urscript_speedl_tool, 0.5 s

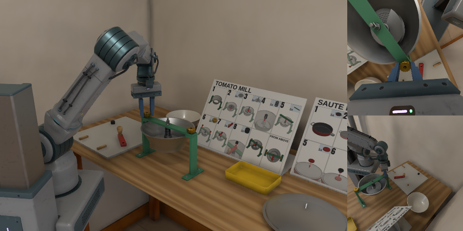R -108 473 1255, 0 100 1, -95 0 -32, 29. Camera 656, 0 36 93, 100 0 0

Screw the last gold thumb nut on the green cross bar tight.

speedl(in_tool([0.002, -0.001, -0.002, 0.01, 0.00, 2.23]), a=5)
rq_move(255)
